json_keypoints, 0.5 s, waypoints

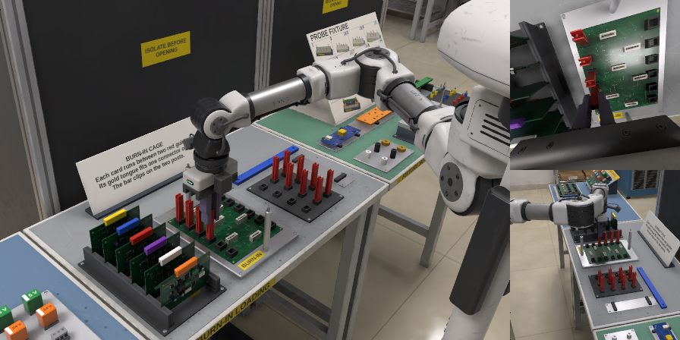R 646 254 85, -1 1 -100, 26 -96 -1, 14. Base. Camera -121 686 737, 70 -49 -52, -55 -83 5
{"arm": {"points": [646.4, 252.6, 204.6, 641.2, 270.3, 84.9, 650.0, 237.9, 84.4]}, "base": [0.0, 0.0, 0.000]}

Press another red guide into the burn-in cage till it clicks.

{"arm": {"points": [646.9, 252.1, 181.5, 643.5, 263.4, 61.7, 648.8, 244.1, 61.4]}}
